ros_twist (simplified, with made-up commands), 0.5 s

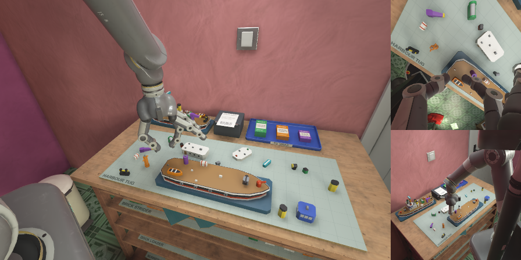R 455 189 136, 3 -1 -100, 90 -44 3, 26, tips 0 -26 176, 30 124 157, 0 24 178, -30 124 157. Base. Camera 191 -269 505, 56 64 -53, 73 -68 -5

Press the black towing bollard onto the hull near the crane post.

twist: {linear: {x: -0.132, y: 0.122, z: -0.003}, angular: {x: 0.00, y: 0.03, z: 1.18}}
gripper: {position: 0.026}
thumb: {thumb_x: 0.000, thumb_y: 0.000, thumb_z: 0.000}
index: {index_x: 0.000, index_y: 0.000, index_z: 0.000}
middle: {middle_x: 0.000, middle_y: 0.000, middle_z: 0.000}
ring: {ring_x: 0.000, ring_y: 0.000, ring_z: 0.000}
cmd_vel: {linear: {x: 0.000, y: 0.000}, angular: {z: 0.000}}
